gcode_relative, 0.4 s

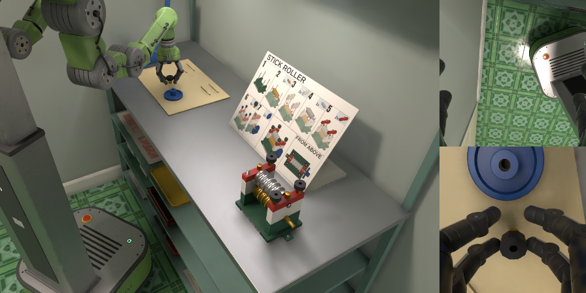R 562 -108 56, 0 0 -100, -63 78 0, 21, tips 19 -18 147, 18 19 146, -18 21 148, -18 -21 148. L 418 258 161, 0 0 -100, -38 -92 0, 126, tips 18 74 147, 18 -74 147, -18 -74 147, -18 74 147. Base. Camera -535 -936 809, 68 36 -63, 48 -88 2

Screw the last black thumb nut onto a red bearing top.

T1 G91 G1 X0.3 Y-0.4 Z21.7 A0.0 B0.0 C0.0 S20.9
T1 M100 (index) 0.0 -1.6 -0.1
T1 M100 (middle) 0.0 -3.2 -0.8
T1 M100 (ring) 0.0 2.9 0.1
